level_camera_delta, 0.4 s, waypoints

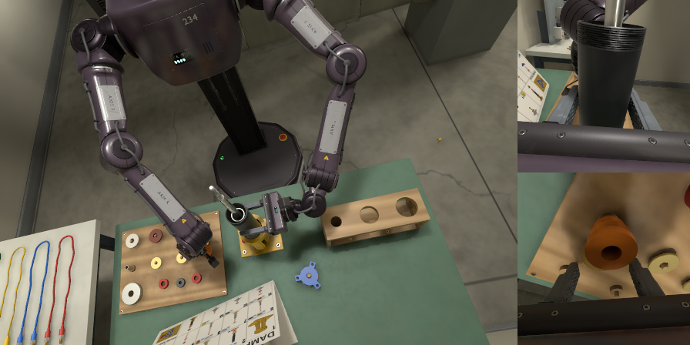R -433 1004 207, -29 93 23, -63 0 -78, 65. L -220 815 219, -98 10 -16, -16 0 99, 60. Base. Camera 1745, -19 89 40, 98 21 0

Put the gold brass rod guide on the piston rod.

R501512499500500500500 L500500500500500500490 B500500500
